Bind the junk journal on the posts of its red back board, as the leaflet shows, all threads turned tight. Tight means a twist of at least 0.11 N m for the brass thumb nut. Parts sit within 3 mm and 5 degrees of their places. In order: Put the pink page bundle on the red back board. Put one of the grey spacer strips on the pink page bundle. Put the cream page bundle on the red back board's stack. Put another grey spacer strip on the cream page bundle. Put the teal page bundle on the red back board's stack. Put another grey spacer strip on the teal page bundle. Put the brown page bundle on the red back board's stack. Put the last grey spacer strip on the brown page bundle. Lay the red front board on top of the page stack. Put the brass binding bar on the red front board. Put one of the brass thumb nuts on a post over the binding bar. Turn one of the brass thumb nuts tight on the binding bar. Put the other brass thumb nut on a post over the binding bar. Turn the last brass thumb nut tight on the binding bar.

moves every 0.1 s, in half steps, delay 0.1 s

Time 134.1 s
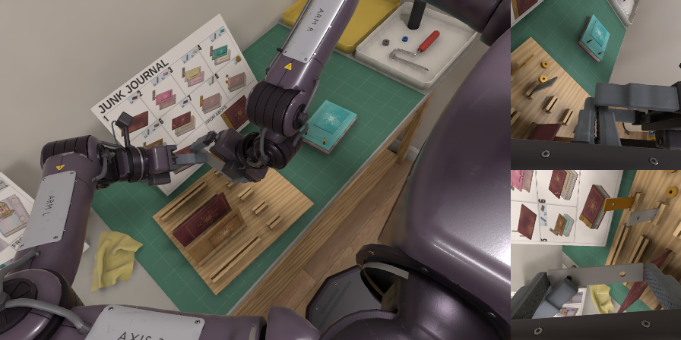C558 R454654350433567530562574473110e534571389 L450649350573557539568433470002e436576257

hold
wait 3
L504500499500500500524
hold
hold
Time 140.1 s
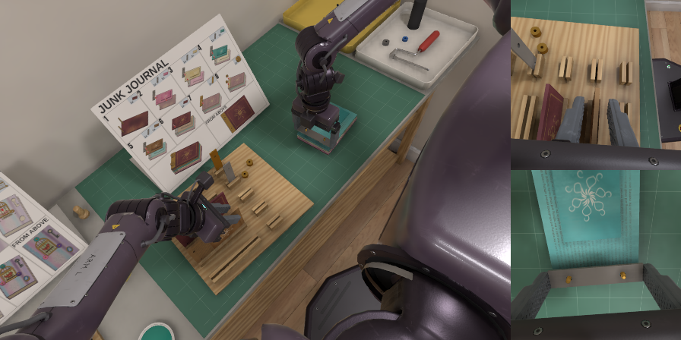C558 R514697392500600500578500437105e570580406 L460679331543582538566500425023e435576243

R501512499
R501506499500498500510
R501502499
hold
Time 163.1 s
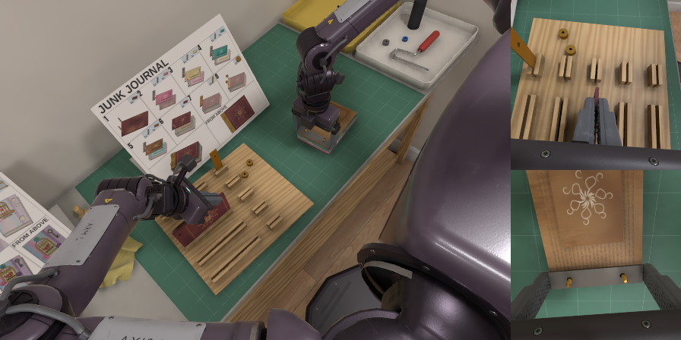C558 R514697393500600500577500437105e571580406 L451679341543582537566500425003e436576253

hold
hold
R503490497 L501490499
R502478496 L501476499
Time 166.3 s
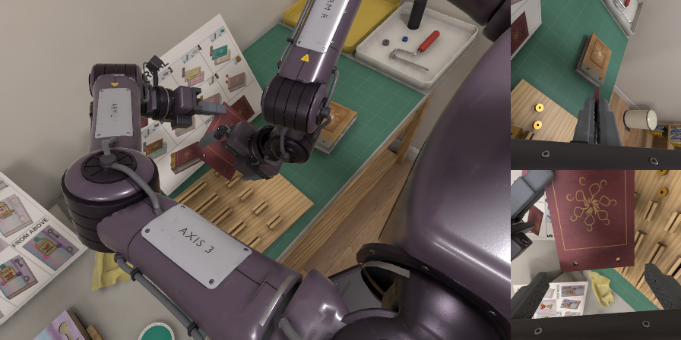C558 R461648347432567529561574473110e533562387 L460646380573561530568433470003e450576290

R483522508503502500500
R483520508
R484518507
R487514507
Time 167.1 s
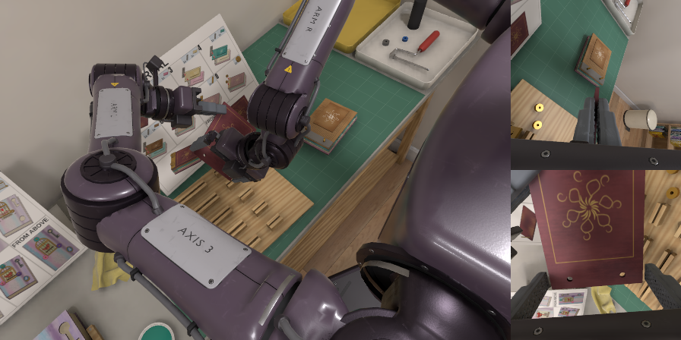C558 R454655350432567531561574473110e531565386 L460646380573561530568433470003e450576290

hold
hold
R501498499500500500480
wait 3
R504498499
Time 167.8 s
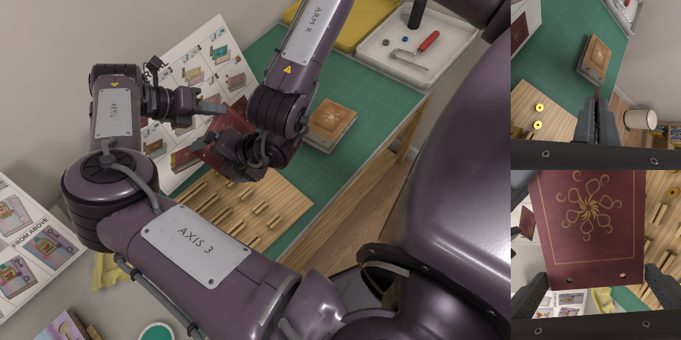C558 R454655350432567530561574473105e531565386 L460646380573561530568433470003e450576290

hold
L503498497500500500523
hold
R503498497500500500500
hold
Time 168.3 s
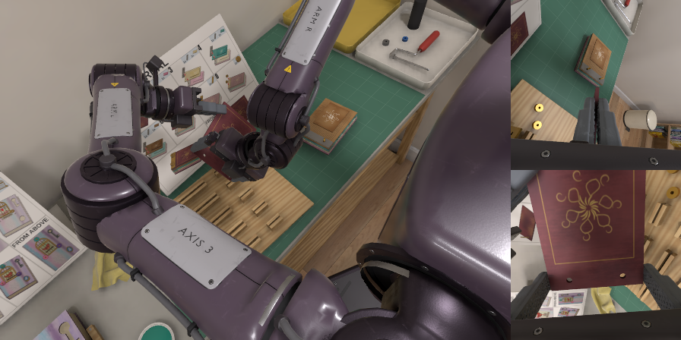C558 R454655350432567530561574473105e531565386 L460646380573561531568433470005e450576290

R501498499
hold
L500494494
L492488491
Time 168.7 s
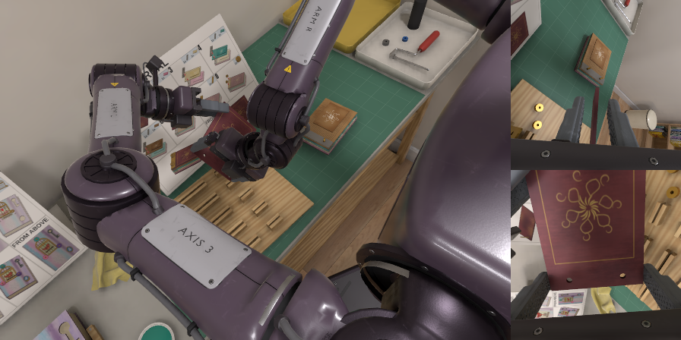C558 R454655350432567530561574473105e531565386 L460646380573561530568433470026e450576290

R506498500 L482484487501500501500
R510502504499500499500 L474480484503502503500
R525508515495502491500 L472488482508506509500
R547518532491506484500 L479502487515510516500
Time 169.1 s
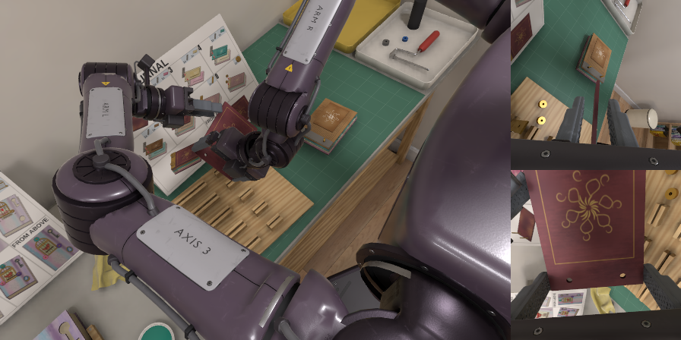C558 R456655351433568530563573472105e533565388 L455643378573562531569435468026e448573288

R567528547486508477500 L488516490516514520500
R579532554484510474500 L492520491518516522500
R585532557482510473500 L493522493521516522500
R585534557482510470500 L493524490521514522500
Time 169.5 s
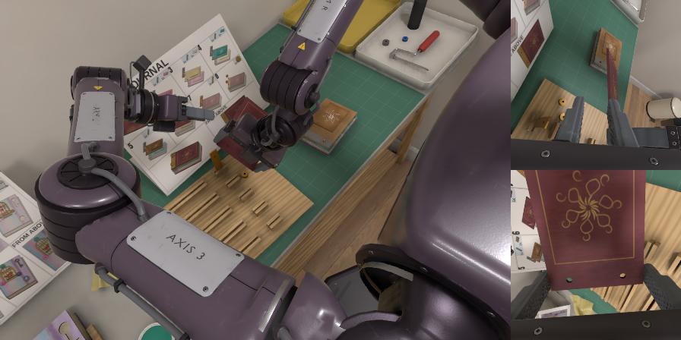C558 R468661360446580526571560462105e542564395 L452646376567567532573449455026e447572286

R583534559482510470500 L490524490521514522500
R582532557484510471500 L488522490521516522500
R583532556484510471500 L490522490521516522500
R583532556484510471500 L492522491519514523500
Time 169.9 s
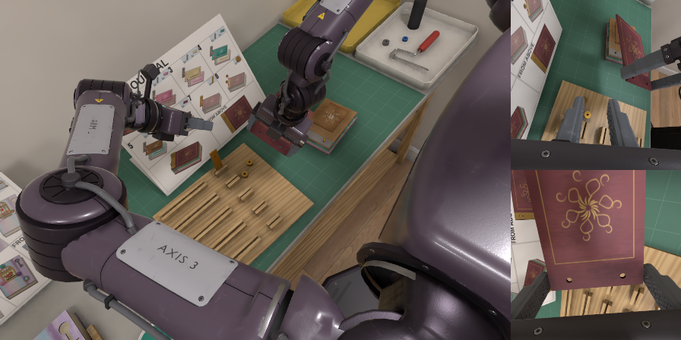C558 R489670375470594516579534449105e562565404 L449652374558573536573472437026e444571280

R583530556484510471500 L490524493519514523500
R583530556484510471500e551522513 L490526493519514520500
R575532550484510474500e539532510 L492536491517512517500
R558538538488508478500e525536506 L494552494511508512500
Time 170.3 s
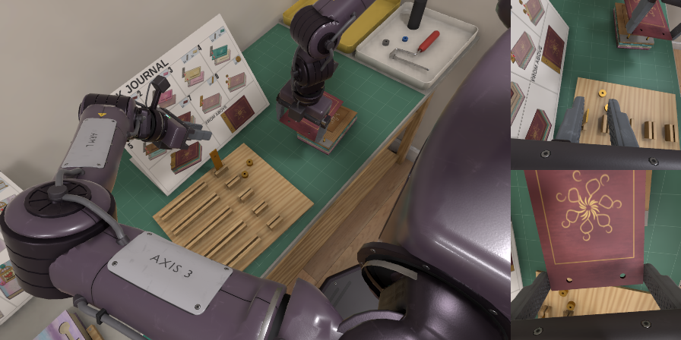C558 R505676386489599506579513441105e571567406 L447657373551576540569492428026e442571277

R536534524493504487500 L499556496506504506500
R517526509497502494500 L499544496
R504514502 L499524496
R502504496
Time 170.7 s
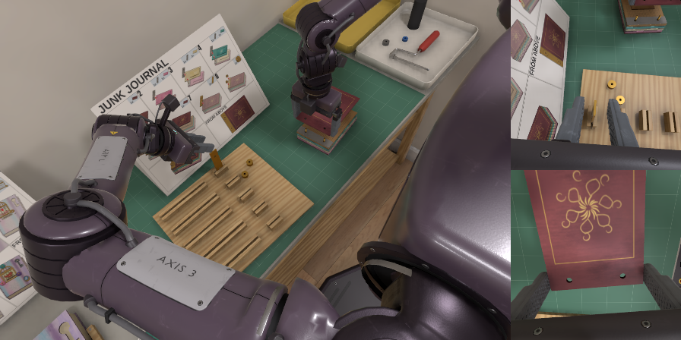C558 R514683393500600499578500437105e575573407 L446668373548577542566499425026e443576278

L502500496
hold
hold
R500504500 L501506499
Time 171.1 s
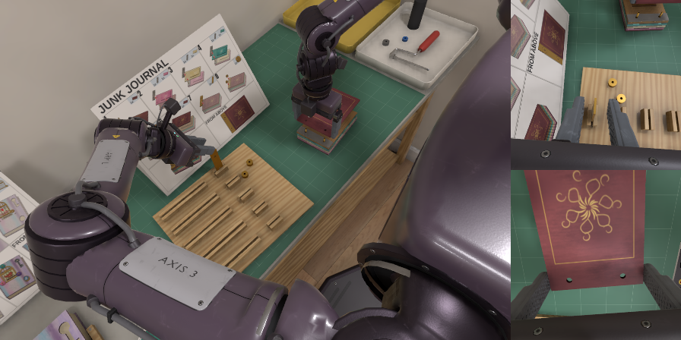C558 R514684393500600500578500437105e575574407 L446670373548577542566500425026e443577278

R500512500 L502518496
R501522499501500499500 L502534496
R500530497501502499500 L503544497
R500528497 L503546497
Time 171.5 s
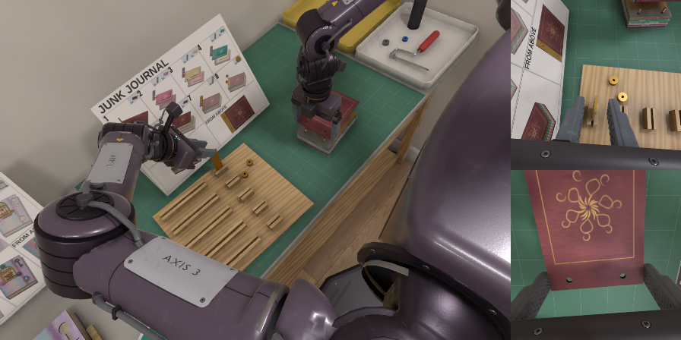C558 R514687393500600500578500437105e574575407 L446674373548577542566499425026e444580279

R501522499 L500540497
R503516497 L502526496
R502512496 L502512496
R500506497
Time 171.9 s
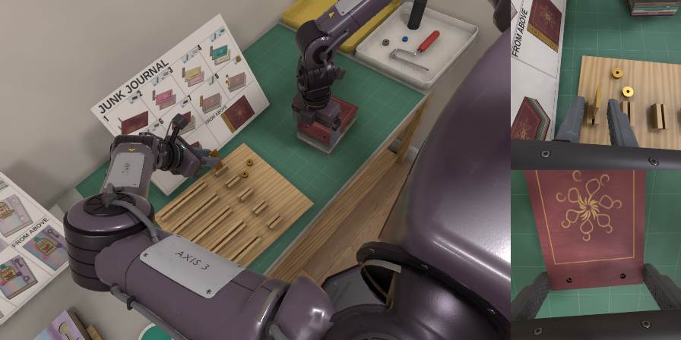C558 R514693393500600500577500436105e571578407 L446683373548577542566499425026e446587282

R501504499
hold
hold
hold
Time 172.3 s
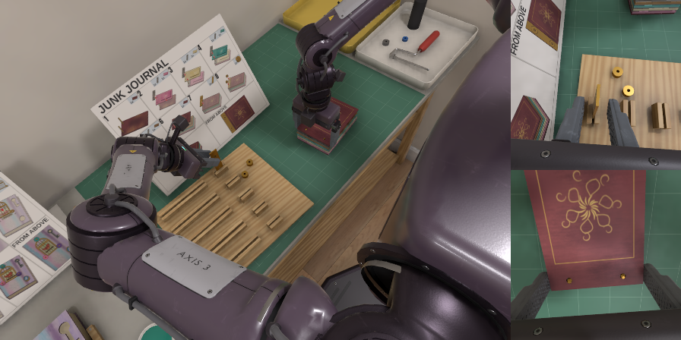C558 R514694393500600500577500436105e571579407 L446683373548577542566500425026e446587282

hold
hold
R502496496 L500498494
hold
L502498496
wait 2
R500500497 L502498496500500500474
R500502497
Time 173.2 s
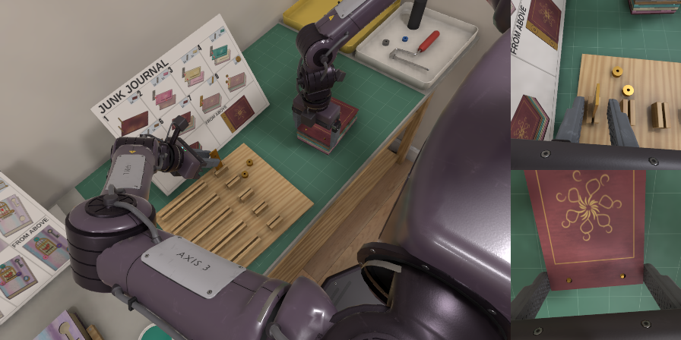C558 R514694393500600500577500436105e571579407 L446683373548577542566500425026e446587282

R501504499
R501506499
R500506497
R500504497501500499510
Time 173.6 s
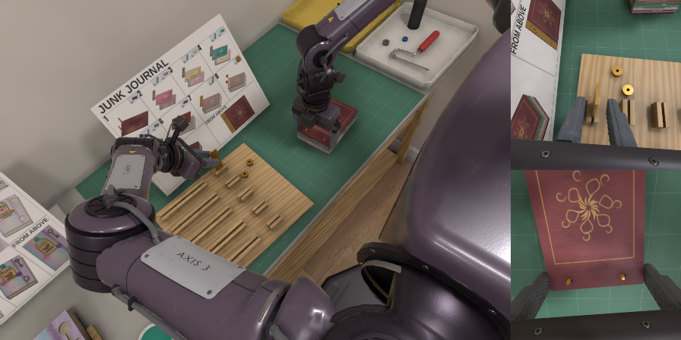C558 R514695393500600500577500436105e571579406 L446683372548577542566499425017e446587282

hold
R501500499500500500500
hold
R501498499 L501496499
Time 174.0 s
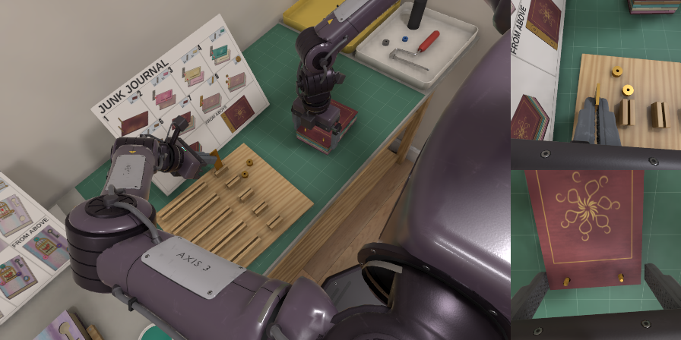C558 R514696392500600500577500436110e571580406 L446683372548577542566500425002e446587282

R501492499 L503488497
R501480499 L503476497
R499456496 L502456496
R493438490503498503500 L502436496
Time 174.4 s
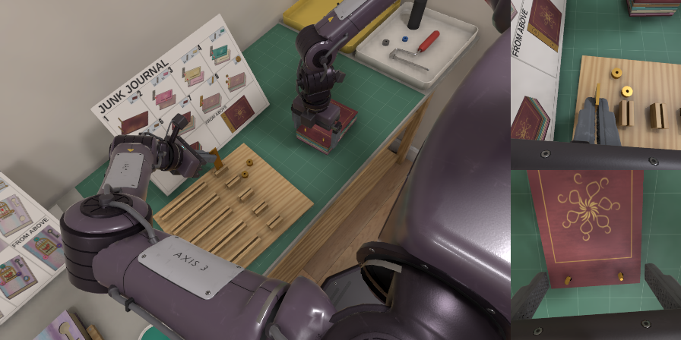C558 R514693393500600500577500436110e572577407 L446680373548577542567499425002e444583280

R478432477507496510500 L502416496
R461436462509494516500 L502406496
R448444451514492520500 L500408494500500497500
R436452442515492524500e462484495 L502420490496498493500
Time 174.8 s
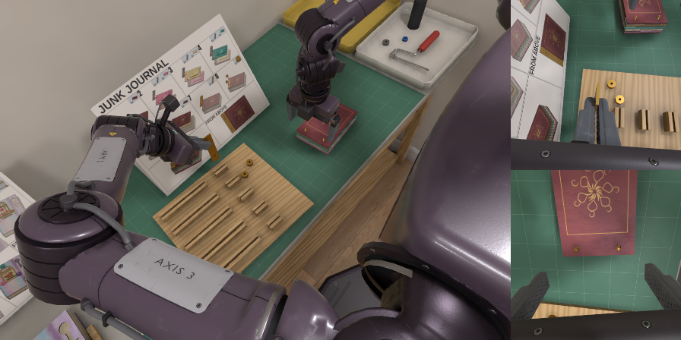C558 R508679387491599506579511439110e573572407 L446662372548577542567500425002e441571275

R431454439515490527500 L503446480490492487500
R432454440516490526500 L506470472488488481500
R434454439516490526500 L508486468485484478500
R434452439515490527500 L508492465482484475500
